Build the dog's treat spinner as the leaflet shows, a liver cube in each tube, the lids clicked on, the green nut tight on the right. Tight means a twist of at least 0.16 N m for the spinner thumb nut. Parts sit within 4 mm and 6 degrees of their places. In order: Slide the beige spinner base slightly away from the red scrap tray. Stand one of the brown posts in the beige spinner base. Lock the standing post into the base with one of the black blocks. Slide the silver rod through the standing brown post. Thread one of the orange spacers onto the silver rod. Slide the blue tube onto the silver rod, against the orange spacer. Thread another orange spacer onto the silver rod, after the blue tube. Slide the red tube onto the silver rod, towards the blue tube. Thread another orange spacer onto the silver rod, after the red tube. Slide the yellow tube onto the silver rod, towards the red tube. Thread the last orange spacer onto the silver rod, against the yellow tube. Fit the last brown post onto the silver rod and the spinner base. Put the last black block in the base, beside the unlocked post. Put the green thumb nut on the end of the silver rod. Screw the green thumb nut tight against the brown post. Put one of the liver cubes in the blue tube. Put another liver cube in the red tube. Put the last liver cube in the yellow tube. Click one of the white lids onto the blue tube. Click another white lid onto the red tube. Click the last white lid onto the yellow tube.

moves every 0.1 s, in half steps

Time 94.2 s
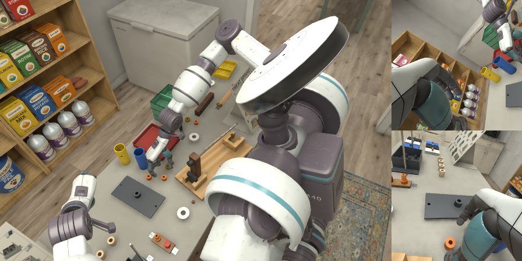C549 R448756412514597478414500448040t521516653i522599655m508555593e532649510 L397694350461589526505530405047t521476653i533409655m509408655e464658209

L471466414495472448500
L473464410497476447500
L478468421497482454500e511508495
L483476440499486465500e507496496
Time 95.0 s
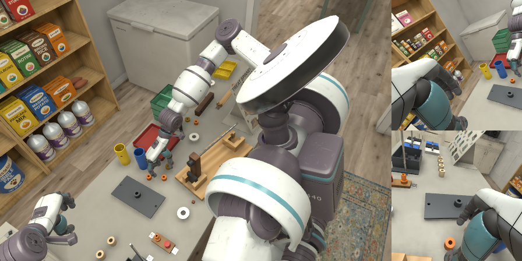C549 R448757412514596478414500448040t521516653i522599655m508555593e532649510 L393687330496598521532521407047t521476653i533409655m509408655e469662207

hold
hold
hold
hold
L500502500
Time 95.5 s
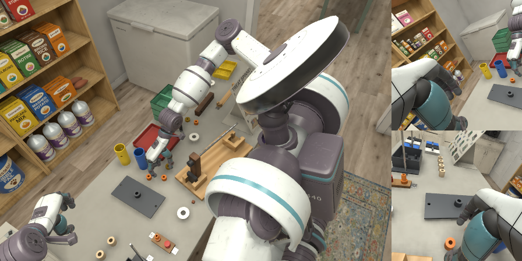C549 R448756412514597478414500448040t521516653i522599655m508555593e532649510 L393687330496598521532521407047t521476653i533409655m509408655e469662207

hold
hold
hold
R499516498t500504500i500497500
R496534498t500505500i500495500
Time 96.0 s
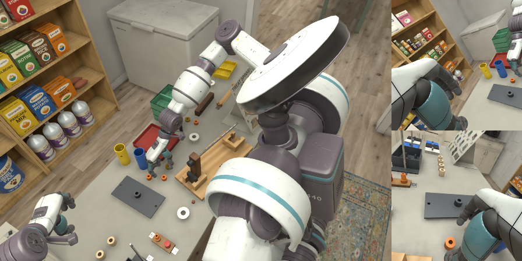C549 R448758412514597478414500448038t521518653i522598655m508555593e532649510 L393687330495598521532521407047t521476653i533409655m509408655e469662207

R497546495t500505500
R498546494t500504500i500495500
R501542494t500504500i500495500
R502534496t500504500i500495500e495524496
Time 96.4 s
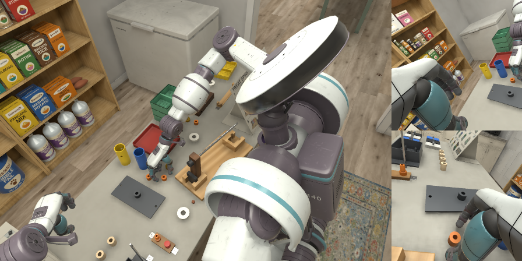C549 R447767411514596478414501448030t521523653i522592655m508555593e529656509 L393687330495598521532521407047t521476653i533409655m509408655e469662207

R502518499t500504500i500495500e499512498
Rt500504500i500495500e500504500
Rt500504500i500495500
R500502500t500505500i500495500
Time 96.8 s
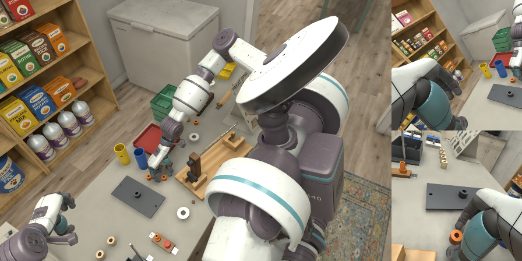C549 R448769411514596478414500448022t521528654i522586655m508555593e529658509 L393687330495598521532521407047t521476653i533409655m509408655e469662207

Rt500505500i501495500
Rt500505500i501495500
Rt500505500i501495500
Rt500505500i500496500
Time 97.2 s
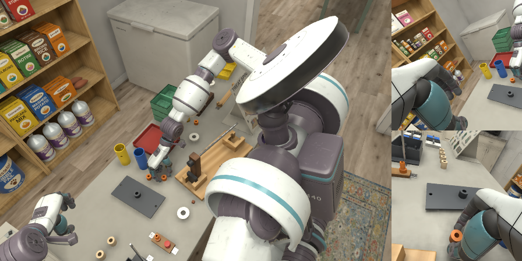C549 R447769411514596478414500448014t521534654i523581655m508555593e529658509 L393687330495598521532521407047t521476653i533409655m509408655e469662207

Rt500505500i500496500
Rt500505500i500495500
Rt500502500i500498500
Rt500505498i500496498m500500499
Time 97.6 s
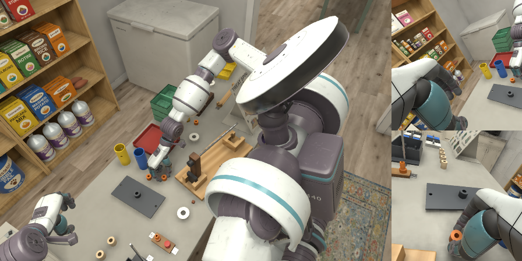C549 R447769411514597478414500448010t521536654i523578655m508555593e529658509 L393687330495598521532521407047t521476653i533409655m509408655e469662207

Rt501511497i502491497m500500496
Rt501515496i502487496
Rm500500496
Ri502487496m500500496
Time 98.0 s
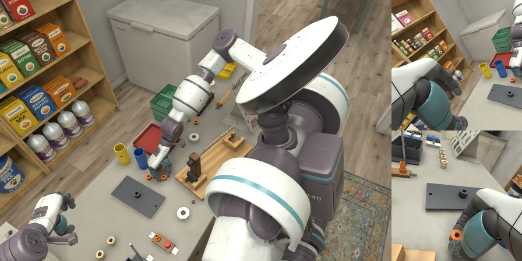C549 R447769411514597478414500448007t521538653i524578654m509555588e529658509 L393687330495598521532521407047t521476653i533409655m509408655e469662207

Rm500500496
Rm500500496
hold
Rt503513496m500500496
